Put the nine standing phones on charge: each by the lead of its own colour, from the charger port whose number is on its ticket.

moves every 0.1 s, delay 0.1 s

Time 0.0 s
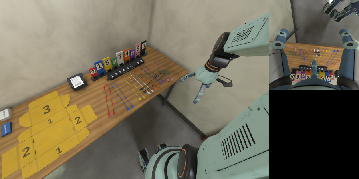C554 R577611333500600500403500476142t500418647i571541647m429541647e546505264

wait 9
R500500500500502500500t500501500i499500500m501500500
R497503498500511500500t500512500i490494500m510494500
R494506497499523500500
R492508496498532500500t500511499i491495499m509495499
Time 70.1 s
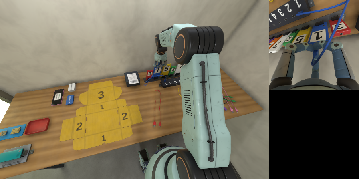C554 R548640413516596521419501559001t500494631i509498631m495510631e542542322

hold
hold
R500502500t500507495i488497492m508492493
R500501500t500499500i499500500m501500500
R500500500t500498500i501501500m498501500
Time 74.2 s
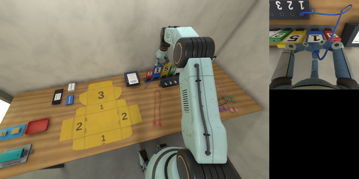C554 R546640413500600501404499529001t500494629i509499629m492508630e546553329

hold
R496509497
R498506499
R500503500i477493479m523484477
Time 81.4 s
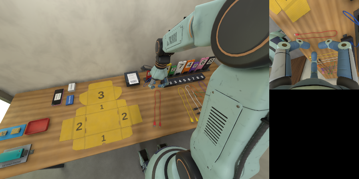C554 R527627345498599488581509558025t500479632i518510633m482511633e540512285

R487511469497541495500
R487511468497540495500
R488511468497539494500
R487511469497539494500
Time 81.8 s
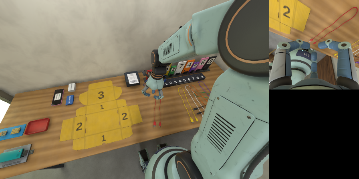C554 R522632331498599485600503501025t500479632i518510633m482511633e539510280

R487512468497539494500
R487511469497538494500
R489509474498531494500
R492506481498523495500
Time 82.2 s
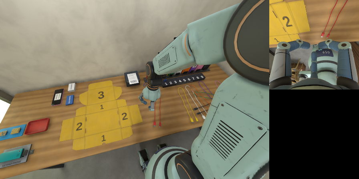C554 R517637318498599483586493450025t500479632i518510633m482511633e538509277

R496503490499513498500
R499501497
hold
hold
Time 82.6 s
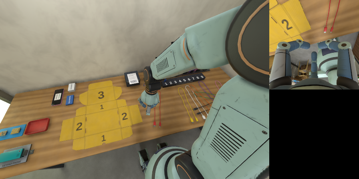C554 R516638315498598483580491440025t500479632i518510633m482511633e538509276

hold
B499499500
B494495500
B486487499
B478479499
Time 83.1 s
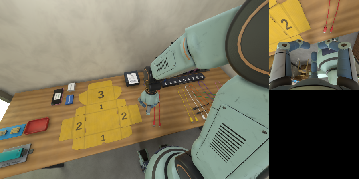C555 R516638315498598483580491440025t500479632i518510633m482511633e539509275

B474475499
B476476499
B482482499
B491491500
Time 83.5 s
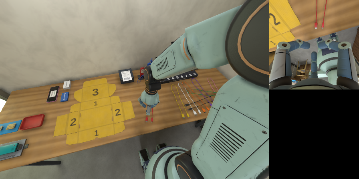C554 R515637315497599483580492441025t500479632i518510633m482511633e536509277

hold
hold
hold
hold
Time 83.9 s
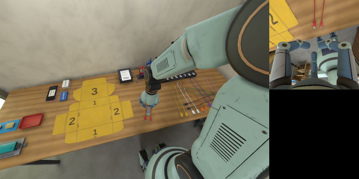C554 R516638315498598483580491440025t500479632i518510633m482511633e538509276

hold
hold
hold
R500513500
R500528500
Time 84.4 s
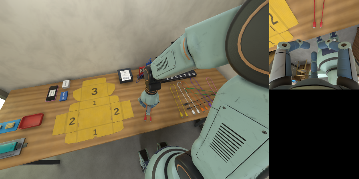C554 R516640315498599483580492441025t500479632i518510633m482511633e537509278

R500539500499501500500
R500542501
R501544500
R501543499
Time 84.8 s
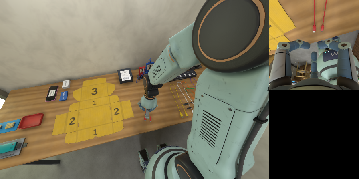C554 R516657315498598482579491440025t500479632i518510633m482511633e531518293

R500538499501500500500
R500529500
R500516500
R500505500501500500500
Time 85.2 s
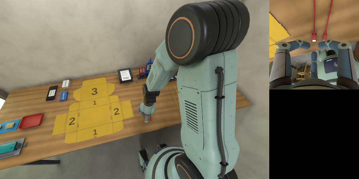C554 R516670315498598482579491440025t500479632i518510633m482511633e527526304

hold
hold
R500509501
R500519502
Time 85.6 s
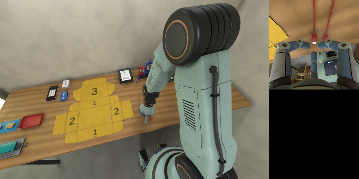C554 R516671315498599483579491440025t500479632i518510633m482511633e527527305

R500520503
R500516502
R501513500
R501511499t500505500i496498500m504497500
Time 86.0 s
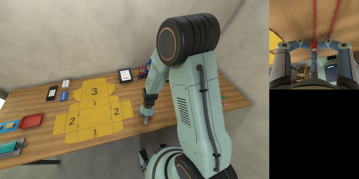C554 R516679316498598483580491440025t500479632i518510633m482511633e525533311

R500506499t500502500i497499499m502498499
R499503499t500504498i495497497m505497498
Rt500503498i495497497m505497498
hold
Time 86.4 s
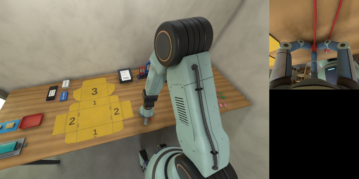C554 R516680316498598483579491440019t500483631i515509631m484509630e524534312

hold
hold
hold
hold
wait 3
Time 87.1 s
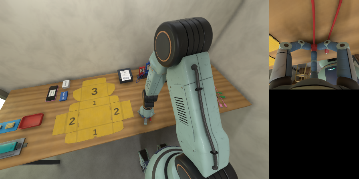C554 R516680316498598483579491440016t500484631i514508631m487507629e524534312

R500493499
R500484499
R500476500t500503500i496498499m502499500
R500469501t500502500i498499500m500500501
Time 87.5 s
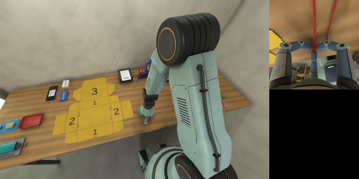C554 R516674316498599483579491440015t500484631i514508631m487507630e526529307

R501458503500499501500
R502450506501495502500i498498499m501500500
R507456516504486505500i497497498m502499499
R512467527507477507500t500502498i497497497
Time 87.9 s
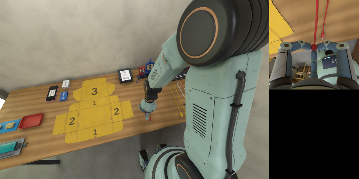C554 R517655319495599486585497448015t500484632i514509632m487507631e533516292

R514480533508472507500i496497497m502499498
R513488534509470507500t500504498i495496497m503498498
R513492533511470506500
R514493533512470504500
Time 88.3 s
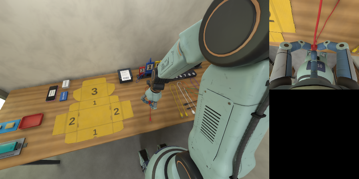C554 R523648335488599498599511495014t500484632i513509631m487507631e538514289

R514492534512469503500
R514492533512468502500t500503499i497497498m503499499
R514493533513468500500i496497498
R514493532513468499500m503498498
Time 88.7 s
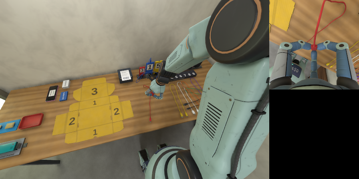C554 R529645350485598509590510542014t500484632i513509632m488507631e541515291

R514492533513467498500m503499498
R513492533513466496500i497497498
R513493532514467495500m502499499
R514492533514467494500t500502499m501499499
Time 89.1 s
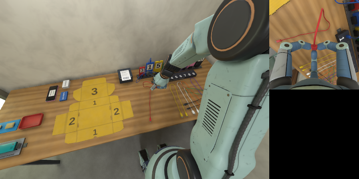C554 R534642363483597519563496577014t500484632i513509632m488507631e544517294

R513492533514467493500i498498499
R513493533514466491500
R513493533514467490500m501500499
R514492532514467489500
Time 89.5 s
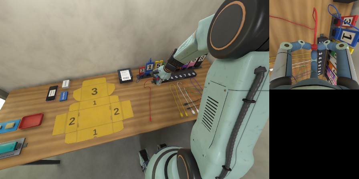C554 R541638380483593531511470595015t500484632i514509632m487507631e546519298

R514492533514467488500
R513492533514467487500
R513493533514468486500m501499499
R513493533514468484500i497497498
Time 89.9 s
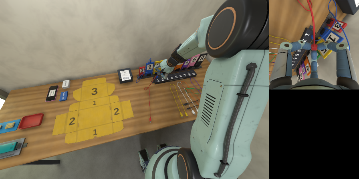C554 R546635393483590541465456583015t500484632i514509632m487507631e549522303

R513492532514468483500
R513492532514469482500m502499499
R513493533514469481500
R512495534513470481500
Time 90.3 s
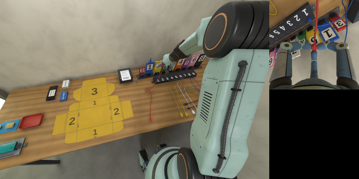C554 R552632407485585551422458546015t500484632i514509632m487507631e551526308

R508501537511476484500
R503508538508483488500
R498513534505491493500
R495514527
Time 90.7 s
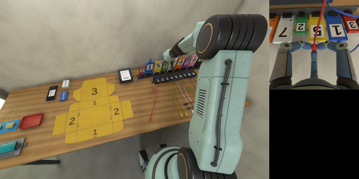C554 R554634423486581556406470519015t500484632i514509632m487507631e553535316

R496509514m501499499
R498503504500500500500i498498498
Rt500501499
hold
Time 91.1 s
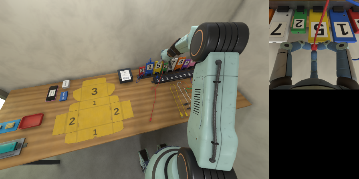C554 R553636427486581557406471518015t500484632i514509632m487507631e552539320

Rm501500500
Rt500503499
Ri497497498m502500499
Rm502499499
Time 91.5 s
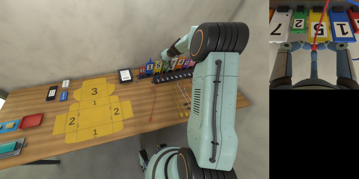C554 R553636427486581557406471519015t500484632i514509632m488507631e552539319

Rm501499499
hold
Rt500502499i498497499
R500502501i498498499
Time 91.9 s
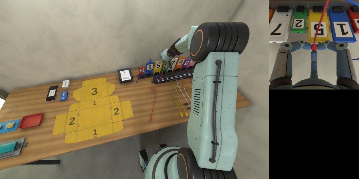C554 R553636427486581557406471519015t500484633i514509632m488507631e552539319

R500507501499500500500
R500511501498500499500
R500510501
R500507500499500500500
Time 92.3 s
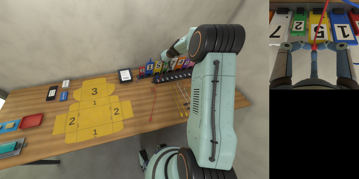C554 R553640427487582555406472519015t500484633i514509632m488507631e552541321

R500504499
R501504498t500501499i499498499m500499500
R501504498t500500501i500499500m501500500
R500505497501500500500t500498500i502501500m499500500
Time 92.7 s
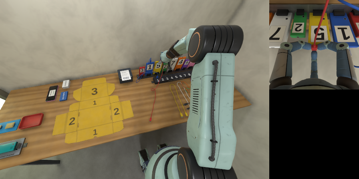C554 R553641427486582555406471519016t500484632i513510632m486508631e553541321

R500505497503499502500t500496500i503501500m498501500
R500504498505500501500i503501500
R500503500504502497500
R500503500503503493500t500501500i499499500m503498500
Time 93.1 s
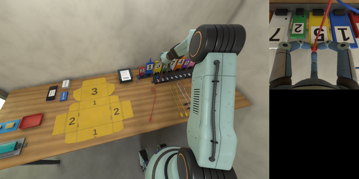C554 R553641426487579560406471518023t500480632i516511632m483510631e552540321

R499503500502504492500m503498500
R500503499501505491500m504498500
R500503500502504492500m504498500
R500503500503503494500m505497500
